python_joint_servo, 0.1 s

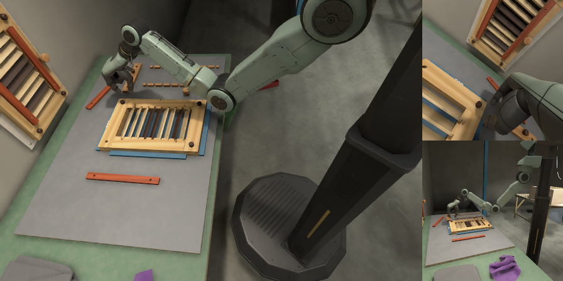R joints -19 33 90 13 -87 -18, 695 277 92, 1 0 -100, 77 64 1, 15, tips 19 33 149, 20 82 151, 8 52 89, -13 48 80. Torso joints 575. Base. Camera -122 488 746, 48 -34 -81, -68 -72 -10
arm.servo_j([-0.329, 0.572, 1.570, 0.220, -1.519, -0.311])
arm.gripper.move(0.015)
arm.move_thumb(0.019, 0.033, 0.149)
arm.move_index(0.020, 0.082, 0.151)
arm.move_middle(0.008, 0.052, 0.089)
arm.move_ring(-0.013, 0.048, 0.080)
torso.move(0.575)
base.move(0.000, 0.000, 0.000)

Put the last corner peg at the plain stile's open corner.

arm.servo_j([-0.246, 0.655, 1.442, 0.273, -1.484, -0.390])
arm.gripper.move(0.014)
arm.move_index(0.020, 0.079, 0.150)
